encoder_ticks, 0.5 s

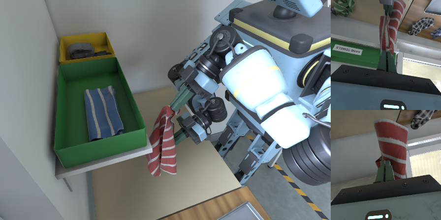R joints 66 1 -84 100 -12 -90 80, 484 108 1012, 92 13 -38, -14 99 1, 2. L joints 101 34 -68 121 60 -103 77, 479 125 1196, 64 0 -77, 0 100 0, 2. Torso joints 502. Base. Camera 669 521 1553, -29 -71 -65, -93 36 1
2801,2056,1088,3184,1913,1023,2958,2,3193,2433,1275,3425,2729,871,2922,2,502,0,0,2048

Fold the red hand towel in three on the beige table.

2808,2064,1083,3191,1922,1023,2954,3,3193,2433,1275,3425,2728,871,2924,0,502,0,0,2048
